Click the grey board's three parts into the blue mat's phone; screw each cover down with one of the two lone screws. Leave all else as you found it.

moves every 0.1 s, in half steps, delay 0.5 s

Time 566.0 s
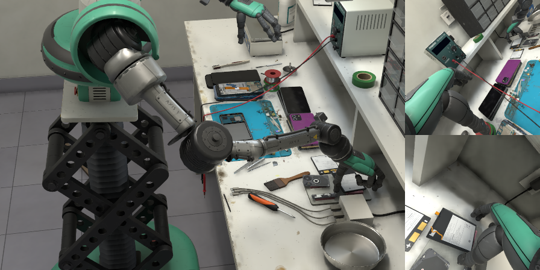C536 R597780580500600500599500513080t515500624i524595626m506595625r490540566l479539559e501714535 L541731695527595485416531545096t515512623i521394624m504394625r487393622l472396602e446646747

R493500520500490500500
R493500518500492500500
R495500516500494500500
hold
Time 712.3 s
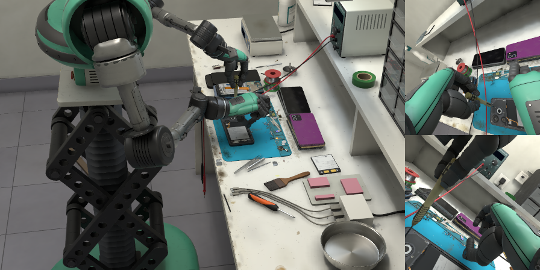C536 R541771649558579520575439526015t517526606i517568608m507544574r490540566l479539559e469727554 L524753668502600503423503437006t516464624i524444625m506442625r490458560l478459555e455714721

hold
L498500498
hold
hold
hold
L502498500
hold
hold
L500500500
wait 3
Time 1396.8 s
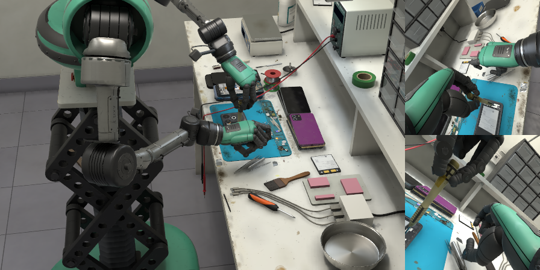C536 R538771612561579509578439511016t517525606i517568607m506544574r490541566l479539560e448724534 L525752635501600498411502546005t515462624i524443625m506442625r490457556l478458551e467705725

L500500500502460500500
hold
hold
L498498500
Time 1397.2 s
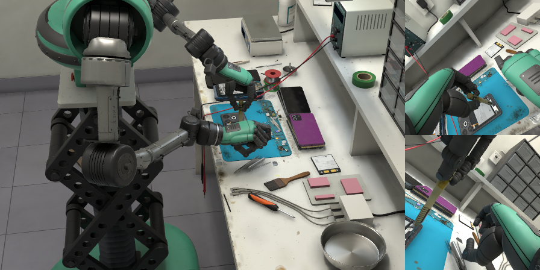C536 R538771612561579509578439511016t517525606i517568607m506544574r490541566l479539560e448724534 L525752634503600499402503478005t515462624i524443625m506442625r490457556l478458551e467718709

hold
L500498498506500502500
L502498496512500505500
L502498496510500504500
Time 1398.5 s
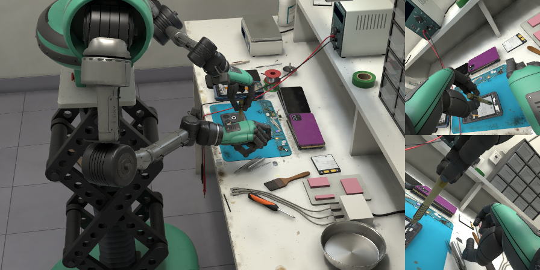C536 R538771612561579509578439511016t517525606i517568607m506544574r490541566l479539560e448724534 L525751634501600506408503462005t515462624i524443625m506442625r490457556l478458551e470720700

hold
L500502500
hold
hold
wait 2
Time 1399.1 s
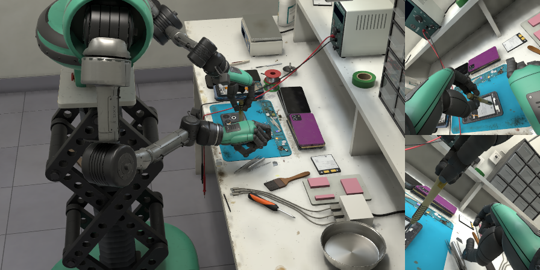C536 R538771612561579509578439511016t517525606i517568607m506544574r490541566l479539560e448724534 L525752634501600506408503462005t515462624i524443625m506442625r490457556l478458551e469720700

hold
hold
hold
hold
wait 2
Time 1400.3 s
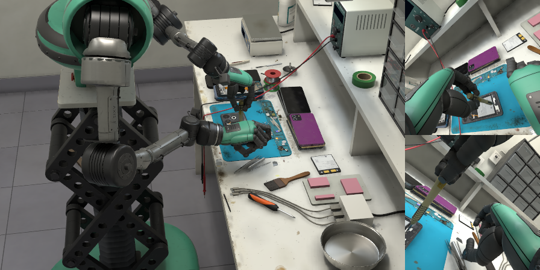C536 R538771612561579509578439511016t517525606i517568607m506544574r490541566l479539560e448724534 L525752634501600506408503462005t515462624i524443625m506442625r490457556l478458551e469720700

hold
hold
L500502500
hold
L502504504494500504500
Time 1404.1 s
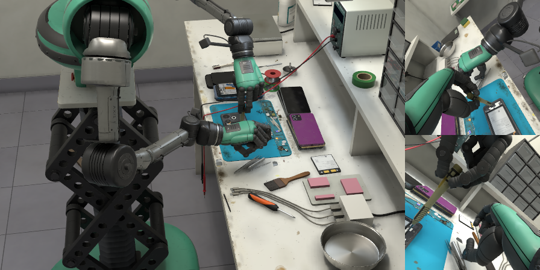C536 R538771612561579509578439511016t517525606i517568607m506544574r490541566l479539560e448724534 L526752634500600500482500598005t515462624i524443625m506442624r490457556l478458551e476696726

L500500500t501490497
L500498500m500504499
L498496500500496500500
L498496500500478500500
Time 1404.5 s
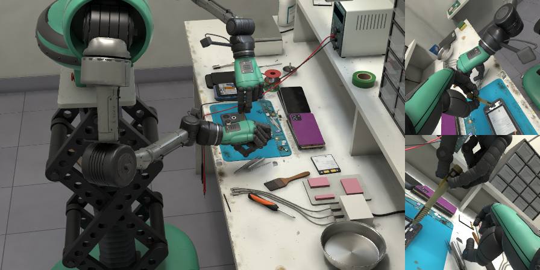C536 R538771612561579509578439511016t517525606i517568607m506544574r490541566l479539560e448724534 L527752634500600500484500599005t515462624i524442625m506442624r490457556l478458551e477696726

L496496500502456498500t501491497i499506498
L494498500504432496500t501492497i499505498m500503498
L494498500504416494500
L496496498502408492500m500503499
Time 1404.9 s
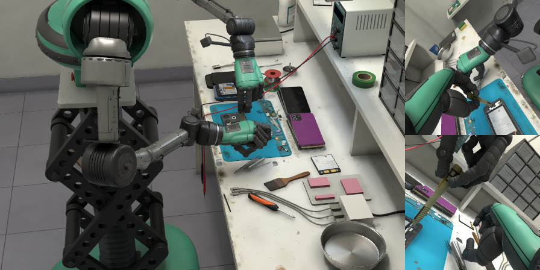C536 R538771612561579509578439511016t517525606i517568607m506544574r490541566l479539560e448724534 L526752634500600500483500599005t515462624i524442625m506442625r490457556l478458551e477696726

L498496496502404492500t501490497i499506498m500504499
L498498496502404494500t501487496i499507498m500505498
L498498498502404494500
L498500498500404494500t501488496
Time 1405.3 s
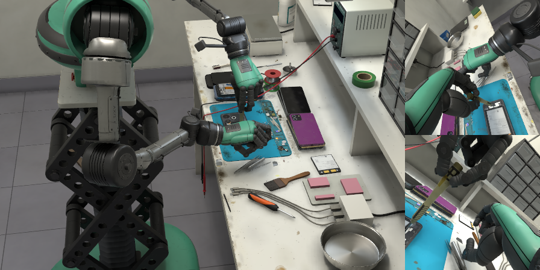C536 R538771612561579509578439511016t517525606i517568607m506544574r490541566l479539560e448724534 L526752634501600503448498585005t515462624i524442625m506442625r490457556l478458551e471700728

L498502498500406496500t501490497e504550410
L498502498502422496500t501491497i498506498m500504498
L498502498502442498500t501492497i498505498
L498502500502468500500m500503499
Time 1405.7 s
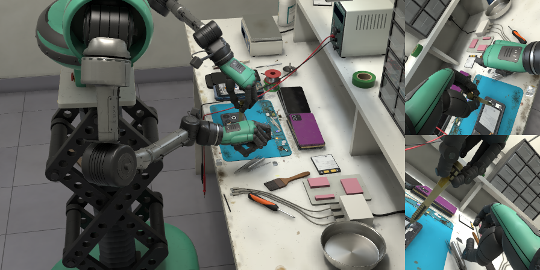C536 R538771612561579509578439511016t517525606i517568607m506544574r490541566l479539560e448724534 L525751634502600505405500532004t515462624i524443625m506442625r490457556l478458551e468713716

L498500500502488500500t501492497i499504498
Lt501491497i499505498
Lt501489497i499506498m500504498
L502500500t502487496i499507498m500506498
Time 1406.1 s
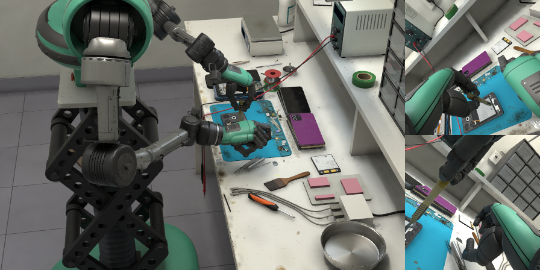C536 R538771612561579509578439511016t517525606i517568607m506544574r490541566l479539560e448724534 L525752634502600506404504471005t515462624i524443625m506442625r490457556l478458551e468721700

L504500498
L508500496t501488496
Lt501490497m500504498
Lt501492497i498505498
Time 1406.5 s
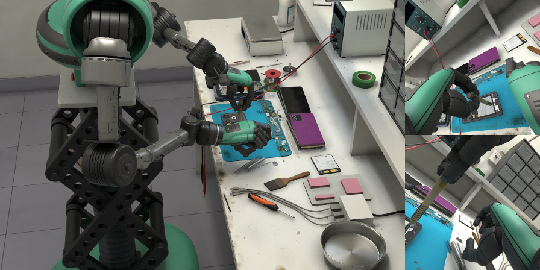C536 R538771612561579509578439511016t517525606i517568607m506544574r490541566l479539560e448724534 L525752634501600507408504461005t515462624i524442625m506442625r490457556l478458551e468722698

Lt501493497m500503498
Lt501493498i499504499
Lt501492498
L498500502t501488496i499506498m500505498
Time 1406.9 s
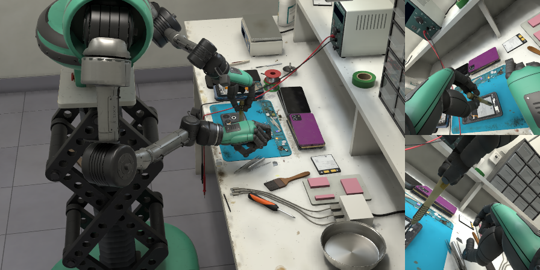C536 R538771612561579509578439511016t517525606i517568607m506544574r490541566l479539560e448724534 L526752633501600507408504462004t515462624i524443625m506442625r490457556l478458551e469721698

hold
L498502500t501490497
Lt501491497m499504498
L500502500
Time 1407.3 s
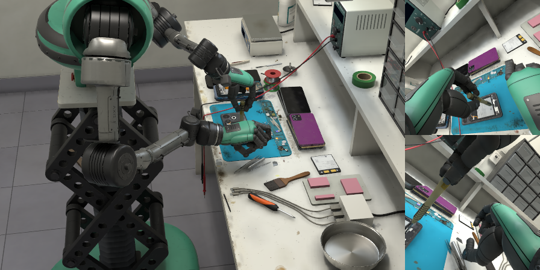C536 R538771612561579509578439511016t517525606i517568607m506544574r490541566l479539560e448724534 L526752633501600507408504462005t515463624i524443625m506442624r490457556l478458551e469721698

Lt501491497i498505498m500504499
hold
hold
L500498500
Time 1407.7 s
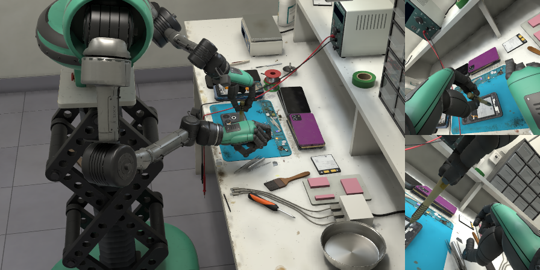C536 R538771612561579509578439511016t517525606i517568607m506544574r490541566l479539560e448724534 L525752633501600507408504462005t515462624i524443625m507442625r490457556l478458551e468722698

L500496500
hold
Lt501492497
hold
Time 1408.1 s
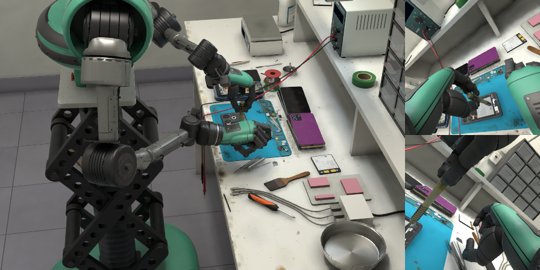C536 R538771612561579509578439511016t517525606i517568607m506544574r490541566l479539560e448724534 L526752633501600507408504462005t515462624i523442625m507442625r490457556l478458551e468722698

hold
L498498500t501491497
Lt501489497i499506498m499504498
L498498504496500498500m499505498
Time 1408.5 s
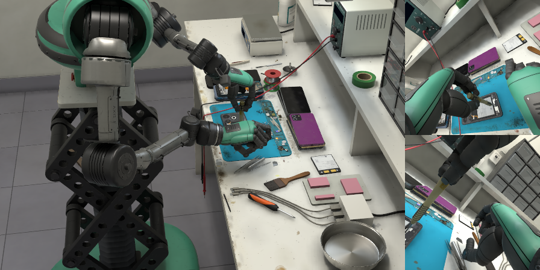C536 R538771612561579509578439511016t517525606i517568607m506544574r490541566l479539560e448724534 L526752634501600507408504462005t515462624i523442625m507442625r490457556l478458551e468721698

L496498506494500496500
hold
L498500502498500498500t501490497m500504498
Lt501491497i499505498
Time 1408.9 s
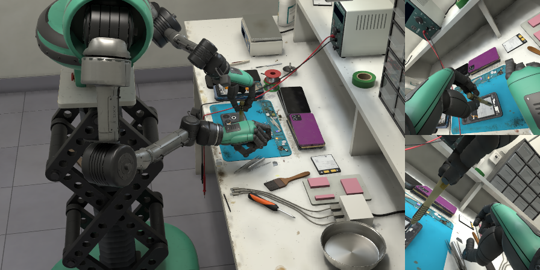C536 R538771612561579509578439511016t517525606i517568607m506544574r490541566l479539560e448724534 L525752633501600507408504462005t515463624i523443625m507442625r490457556l478458551e468722698

Lt501492497m500503498
Lt501493498
Li499505499
Lt501489496i499506498m500505498
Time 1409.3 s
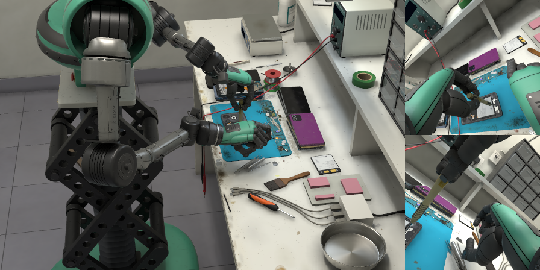C536 R538771612561579509578439511016t517525606i517568607m506544574r490541566l479539560e448724534 L525751634503600504408505462005t515462624i524442625m506442625r490457556l478458551e467722700

L500500498
L498500496
Lt501490497
L500502500
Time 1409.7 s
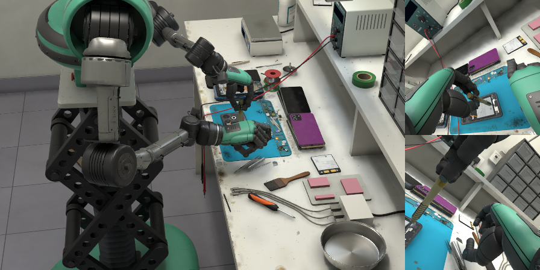C536 R538771612561579509578439511016t517525606i517568607m506544574r490541566l479539560e448724534 L525752634504600504408505461005t515462624i524443625m506442624r490457556l478458551e467722700

hold
L500502500
hold
hold
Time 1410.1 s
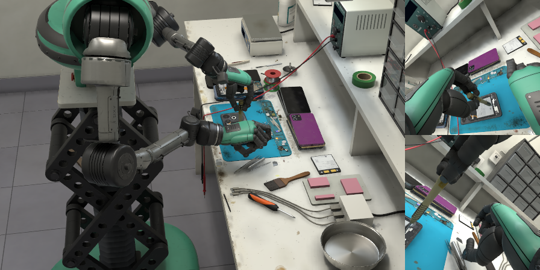C536 R538771612561579509578439511016t517525606i517568607m506544574r490541566l479539560e448724534 L525752634504600504408505461005t515462624i524443625m506442624r490457556l478458551e467722700

hold
L500500500
Lt501491497m500504499
hold
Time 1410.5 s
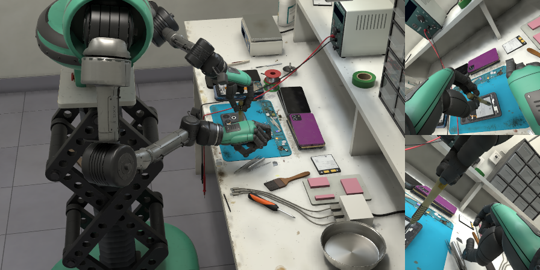C536 R538771612561579509578439511016t517525606i517568607m506544574r490541566l479539560e448724534 L525752634504600504408505461005t515462624i524443625m506442624r490457556l478458551e467722700

hold
L500496500i499505498
L500494500m500503498
Lt501492497
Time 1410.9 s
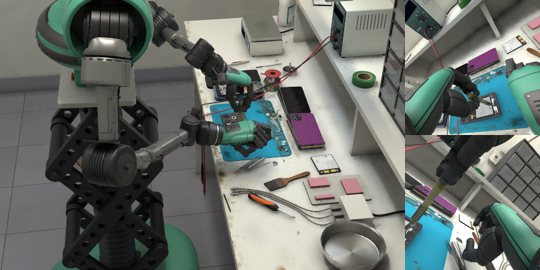C536 R538771612561579509578439511016t517525606i517568607m506544574r490541566l479539560e448724534 L525752634504600504408505461005t515462624i524443625m506442624r490457556l478458551e467722700

hold
Lt501491497m500504498
Lt501488496i498506498m500505498
Lt502486496i498507498m500506498
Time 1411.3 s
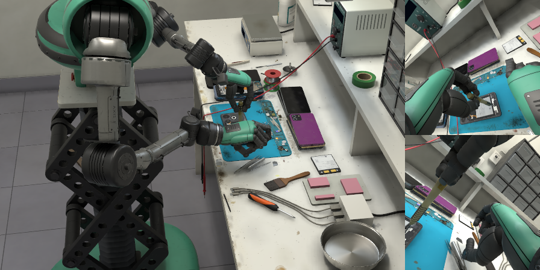C536 R538771612561579509578439511016t517525606i517568607m506544574r490541566l479539560e448724534 L525752634504600504408505461005t515462624i524443625m506442625r490457556l478458551e467722700

Lt502486495
Li498508497
Lt501488496
L500500500t501490497i499507498m500505498
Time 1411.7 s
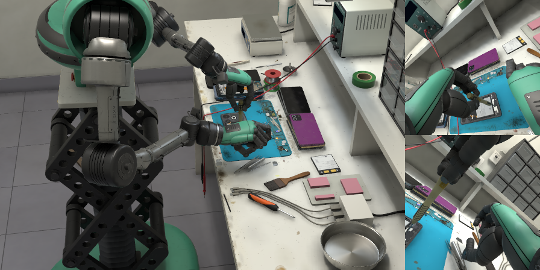C536 R538771612561579509578439511016t517525606i517568607m506544574r490541566l479539560e448724534 L525752634504600504408505461005t515462624i524443625m506442624r490457556l478458551e467722700

Lt501491497i499506498
L500502500m500504498
L500504500t501492497i498505498
Lm500503499
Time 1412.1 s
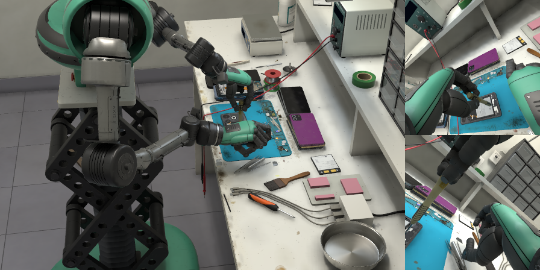C536 R538771612561579509578439511016t517525606i517568607m506544574r490541566l479539560e448724534 L525752634504600504408505461004t515462624i524443625m506442625r490457556l478458551e467722700

Lt501493498i499504499
Lt501491497i499505498m500503499
Lt501489497i499506498m500504498
hold
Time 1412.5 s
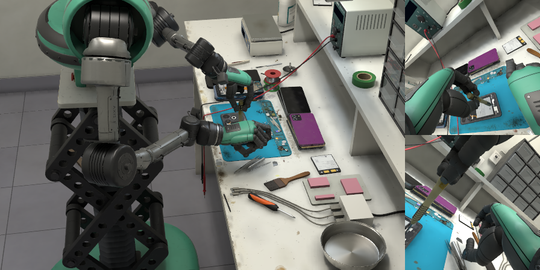C536 R538771612561579509578439511016t517525606i517568607m506544574r490541566l479539560e448724534 L525752634504600504408505461005t514462624i524443625m506442625r490457556l478458551e467722700

Lt501490497
L500498500
L500496500
Lt501492497i499505498
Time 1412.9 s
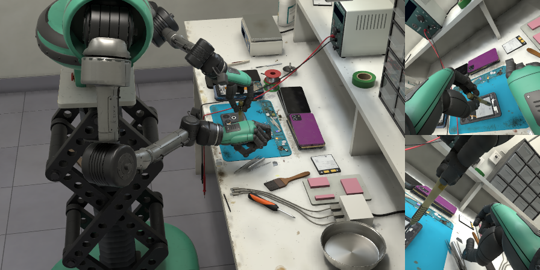C536 R538771612561579509578439511016t517525606i517568607m506544574r490541566l479539560e448724534 L525752634504600504408505461005t514463624i524443625m506442625r490457556l478458551e467722700

hold
Lm500503499
Lt501491497
Lt501489496i499506498m500505498
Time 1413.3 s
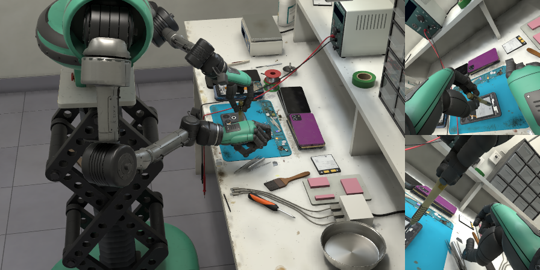C536 R538771612561579509578439511016t517525606i517568607m506544574r490541566l479539560e448724534 L525752634504600504408505461005t514462624i524443625m506442625r490457556l478458551e467722700

Lt501488496
hold
Li498507498
L502500502
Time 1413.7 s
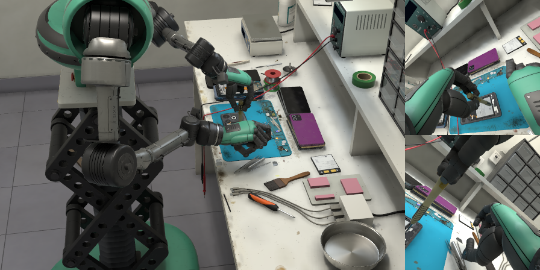C536 R538771612561579509578439511016t517525606i517568607m506544574r490541566l479539560e448724534 L525752634504600504408505461005t514462624i524443625m506442625r490457556l478458551e467722700

hold
L502502502
L500502500t502490497i499506498
hold
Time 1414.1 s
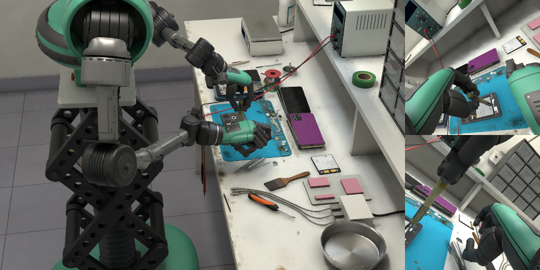C536 R538771612561579509578439511016t517525606i517568607m506544574r490541566l479539560e448724534 L525752634504600504408505461004t514462624i524443625m506442625r490457556l478458551e467722700

hold
Lt501491497m500504498
L500500500i498505498
hold
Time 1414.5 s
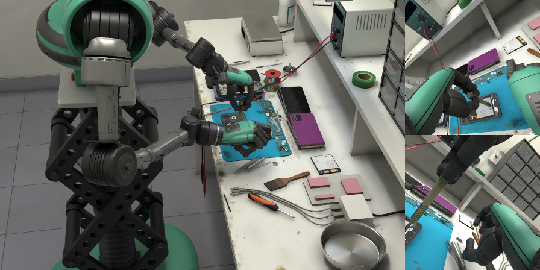C536 R538771612561579509578439511016t517525606i517568607m506544574r490541566l479539560e448724534 L525752634504600504408505461005t514462624i524443625m506442625r490457556l478458551e467722700

Lt501492498m500503499
Lt501491498
L500500500t501490497i499506498m500504499
hold
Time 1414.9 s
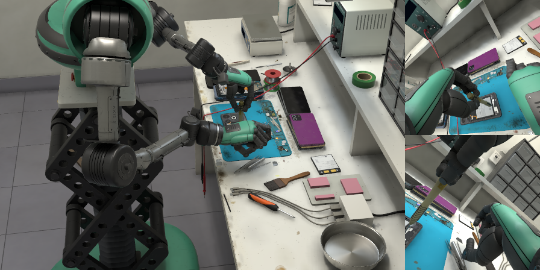C536 R538771612561579509578439511016t517525606i517568607m506544574r490541566l479539560e448724534 L525752634504600504408505461005t515462624i524443625m506442625r490457556l478458551e467722700

Lt501492497i499505498m500503498
Lt501493498m500503499
Lt501494498i499504498m500502499
Lt501492498i499505499m500503499
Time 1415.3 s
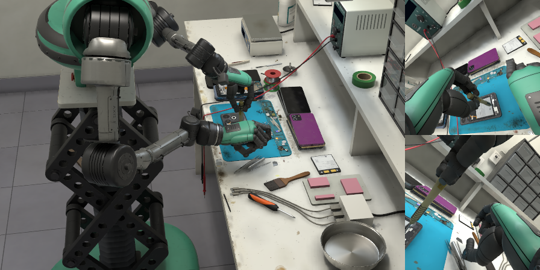C536 R538771612561579509578439511016t517525606i517568607m506544574r490541566l479539560e448724534 L525752634504600504408505461005t514462624i523443625m506442625r490457556l478458551e467722700

L500498500i499505498
L500496500t501491497m500504498
L500496500t501492497
Lt501493498m500503499
hold
Lt501490497i499506498m500504498
hold
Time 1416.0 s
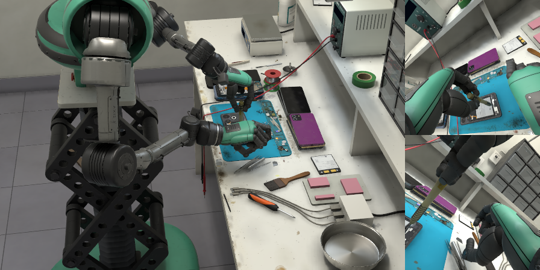C536 R538771612561579509578439511016t517525606i517568607m506544574r490541566l479539560e448724534 L525752634504600504408505461005t514462624i524443625m506442625r490457556l478458551e467722700

hold
L496500500t501491497
L492500502
hold
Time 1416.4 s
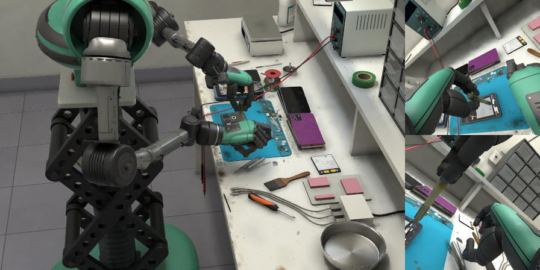C536 R538771612561579509578439511016t517525606i517568607m506544574r490541566l479539560e448724534 L525752634504600504408505461005t514463624i524443625m506442625r490457556l478458551e467722700

hold
hold
L500498498
L502498496
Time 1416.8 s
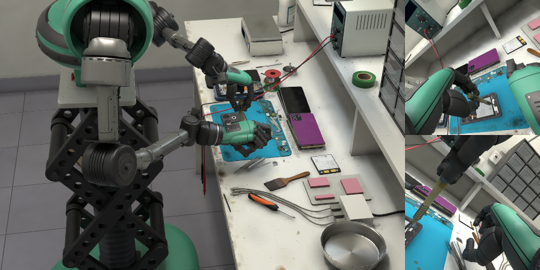C536 R538771612561579509578439511016t517525606i517568607m506544574r490541566l479539560e448724534 L524752634504600504408505461005t514462624i524443625m506442624r490457556l478458551e466722700

L502500496
L500502498
hold
hold
L500500502
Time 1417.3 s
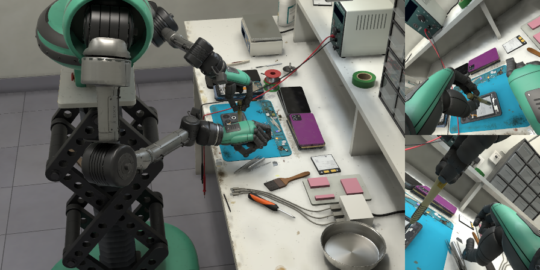C536 R538771612561579509578439511016t517525606i517568607m506544574r490541566l479539560e448724534 L524752634504600504408505461005t514462624i524443625m506442624r490457556l478458551e466722700

hold
L500500500
hold
hold
hold
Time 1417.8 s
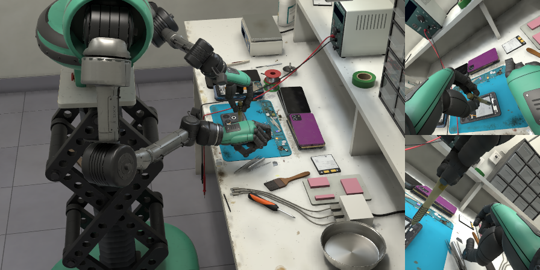C536 R538771612561579509578439511016t517525606i517568607m506544574r490541566l479539560e448724534 L524752633504600504408505461005t514462624i524443625m506442624r490457556l478458551e466722700

L500500500
hold
hold
hold
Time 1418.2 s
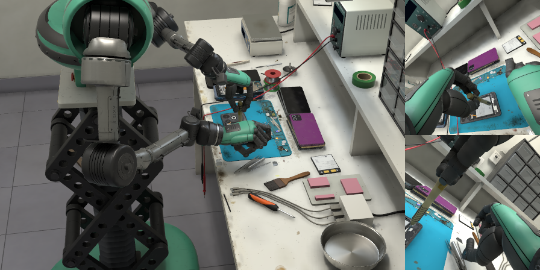C536 R538771612561579509578439511016t517525606i517568607m506544574r490541566l479539560e448724534 L524752634504600504408505461005t514462624i524443625m506442624r490457556l478458551e466722700

Lt502490497
hold
hold
hold
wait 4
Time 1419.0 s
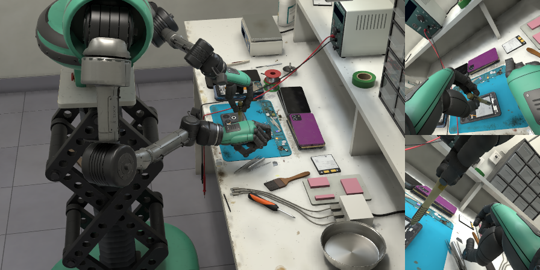C536 R538771612561579509578439511016t517525606i517568607m506544574r490541566l479539560e448724534 L524752634504600504408505461005t515462624i524443625m506442624r490457556l478458551e466722700

hold
hold
hold
hold
hold
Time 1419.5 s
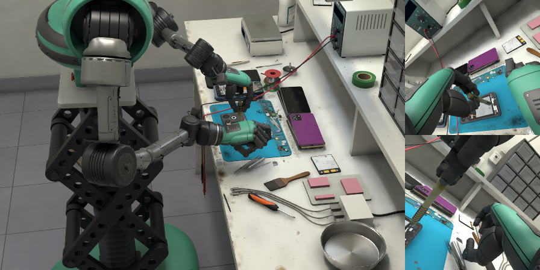C536 R538771612561579509578439511016t517525606i517568607m506544574r490541566l479539560e448724534 L524752634504600504408505461005t515462624i524443625m506442624r490457556l478458551e466722700

hold
hold
hold
hold
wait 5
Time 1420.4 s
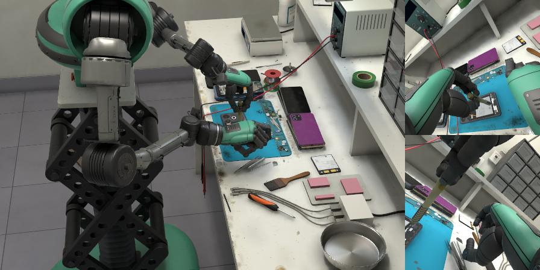C536 R538771612561579509578439511016t517525606i517568607m506544574r490541566l479539560e448724534 L524752634504600504408505461005t515462624i524443625m506442624r490457556l478458551e466722700

hold
hold
hold
hold
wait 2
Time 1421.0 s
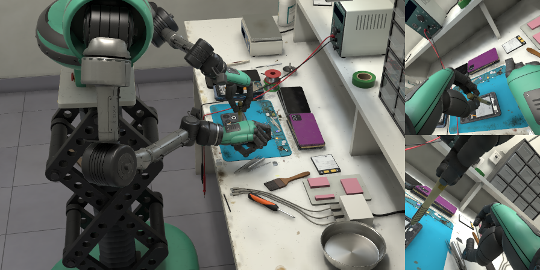C536 R538771612561579509578439511016t517525606i517568607m506544574r490541566l479539560e448724534 L524752634504600504408505461005t515462624i524443625m506442624r490457556l478458551e466722700

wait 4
L500502500
L500504500
L504506504496500504500
L508504508492502510500
L508504508494512510500
L504504504498524504500
L500502500500538500500
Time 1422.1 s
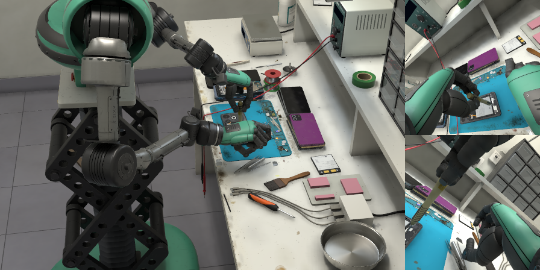C536 R538771612561579509578439511016t517525606i517568607m506544574r490541566l479539560e448723534 L524752634504600504408505461005t515462624i524443625m506442624r490457556l478458551e466722700

L500502500500550500500
L500504500500554500500
L500502500500556500500
L500502500500548500500t501489496m500503499
